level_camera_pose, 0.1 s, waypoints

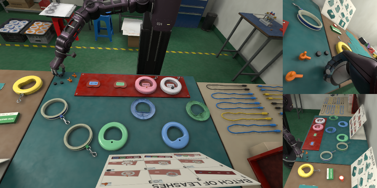R -452 629 639, 0 100 1, -60 1 -80, 12, tips 12 26 104, 20 52 105, 5 52 105, -8 34 53, -18 33 48. Base. Camera 648, 8 77 63, 100 -10 0
R387657410500600501440501420012t500500500i500500500m500500500r500500500l500500500 B500500500

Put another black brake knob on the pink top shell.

R392648409500600500441500419000t500505499i500497499m500498499r500500498l500500497 B499500500
